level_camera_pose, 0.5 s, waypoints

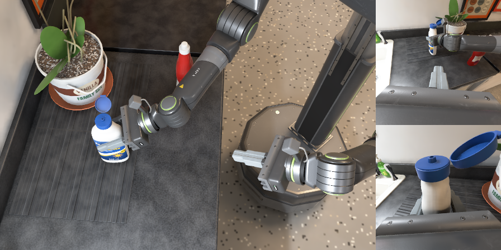R -221 905 478, -92 36 -18, -19 0 98, 48. L 118 784 369, -80 46 39, 44 0 90, 0. Camera 1037, 0 87 50, 100 0 0
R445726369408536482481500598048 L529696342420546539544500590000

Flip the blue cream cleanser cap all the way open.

R443729370408536482481500598009 L530696343420545539544500590000
